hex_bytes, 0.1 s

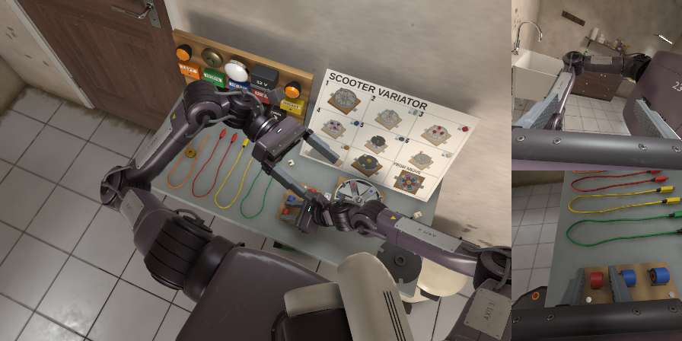R 78 1059 344, -68 68 29, 39 0 92, 32. L 109 655 290, 74 7 -67, -62 -31 -72, 110. Base. Camera 1093, -1 91 41, 100 1 0

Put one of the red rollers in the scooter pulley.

800800800800800800E20800800800800800800000800800800
